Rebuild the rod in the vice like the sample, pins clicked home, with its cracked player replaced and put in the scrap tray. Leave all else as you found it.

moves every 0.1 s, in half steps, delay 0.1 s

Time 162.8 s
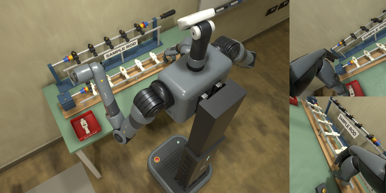C558 R529823515498600498411499546018t517530623i525564625m506564625r487540567e628761462 L411757426500600499563500422096t517513622i529394623m506393625r482393621e464776364

R525520491502536498500
R525520491502536498500
R525518493502536498500
R527518492500538498500
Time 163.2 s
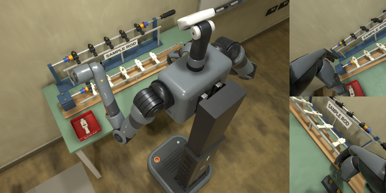C558 R535827513499600498427500569018t517530623i525564625m506564625r487540567e627767447 L411757426500600499563500422096t517513622i529394623m506393625r482393621e464776364

R527518490500538498500
R525518493502536498500
R523516493502532498500
R517512494500524498500
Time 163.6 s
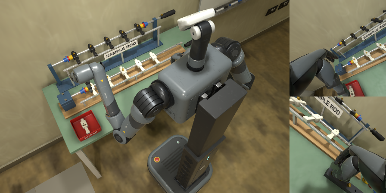C558 R541831512499600499449501586018t517530623i525564625m506564625r487540567e622772434 L411757426500600499563500422096t517513622i529394623m506393625r482393621e464776364

R510508497500516498500
R506506499
hold
R500500500
